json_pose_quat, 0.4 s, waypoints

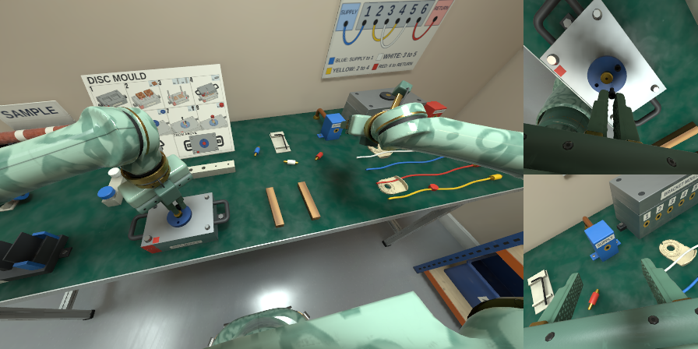R 553 -389 173, 76 -31 -56, -39 -92 -2, 77. L 421 137 122, 2 0 -100, 59 -81 1, 8. Base. Head -12 51. Camera 184 -16 487, 62 -13 -78, -21 -98 0
{"right": {"position": [0.553, -0.389, 0.173], "rotation": [0.086, 0.866, -0.180, 0.459], "gripper": 0.077}, "left": {"position": [0.421, 0.137, 0.122], "rotation": [0.001, 0.950, 0.312, 0.008], "gripper": 0.008}, "base": [0.000, 0.000, 0.000], "head": [-0.208, 0.889]}

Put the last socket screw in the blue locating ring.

{"right": {"position": [0.553, -0.389, 0.172], "rotation": [0.087, 0.866, -0.180, 0.459]}, "left": {"position": [0.401, 0.149, 0.106], "rotation": [-0.007, 0.940, 0.341, 0.003], "gripper": 0.006}}
